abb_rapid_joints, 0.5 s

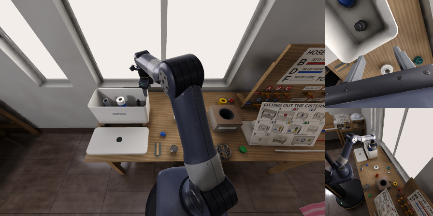R joints -26 47 57 -3 70 129, 595 251 271, 11 1 -99, 97 -21 11, 65. Torso joints 532. Base. Camera 18 155 802, 63 0 -78, 0 -100 0
MoveAbsJ [-26.0,47.3,57.0,-2.6,69.7,128.6], vmax, fine, tool0;
g_MoveTo 65.2;
Set_torso [531.9];
Set_base [0.0,0.0,0.0];

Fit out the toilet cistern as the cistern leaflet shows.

MoveAbsJ [-14.9,35.9,81.3,-10.2,35.7,71.7], vmax, fine, tool0;
g_MoveTo 77.4;
